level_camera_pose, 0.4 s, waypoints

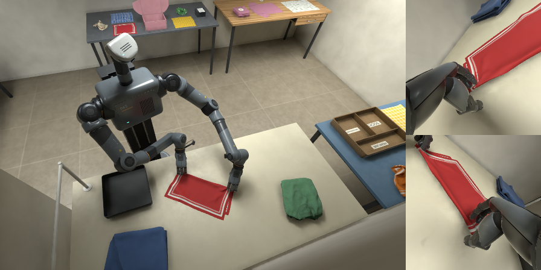R -82 1215 603, -1 100 -2, 8 -2 -100, 43, tips 17 17 123, 26 77 124, 6 77 124, -15 78 121. L 223 1218 502, -1 100 -2, 24 2 97, 44, tips 17 -17 124, 26 -77 125, 6 -77 125, -15 -77 121. Base. Camera 1252, 3 81 59, 100 -4 0
R480804401499600498508498400043t500500500i500500500m500500500r500500500 L556804376499600498524502597044t500500500i500500500m500500500r500500500 B500500500

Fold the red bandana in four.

R480790401500600500508500400044m500501500 L556790376500600500524500597044i500501500m500501500
